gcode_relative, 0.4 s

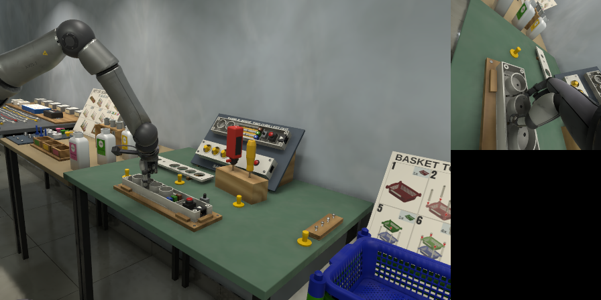R 436 -345 49, -1 -1 -100, 70 71 -1, 25, tips 12 13 105, 12 63 105, 6 38 53, -9 36 47. Base. Camera -147 -1194 433, 72 64 -26, 67 -74 5

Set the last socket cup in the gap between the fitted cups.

G91 G1 X0.7 Y0.1 Z0.2 A0.0 B0.0 C0.0 S33.2
M100 (thumb) -1.6 -18.5 2.0
M100 (index) -1.7 20.8 2.8
M100 (middle) 0.0 0.0 5.1
M100 (ring) 0.0 -0.6 3.6
